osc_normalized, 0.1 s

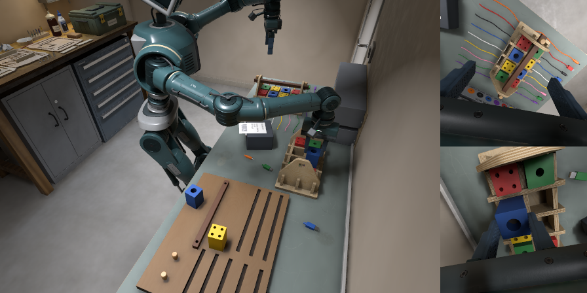R 599 -378 968, 0 0 -100, -94 34 0, 43. L 468 110 1163, 0 0 -100, 0 100 0, 110. Base. Camera 322 -1100 1599, -6 76 -65, 100 5 -3

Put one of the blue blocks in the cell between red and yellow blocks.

[0.001, 0.000, -0.011, 0.000, 0.000, 0.000, 0.40, 0.000, 0.000, 0.000, 0.000, 0.000, 0.000, -1.00, 0.000, 0.000, 0.000]
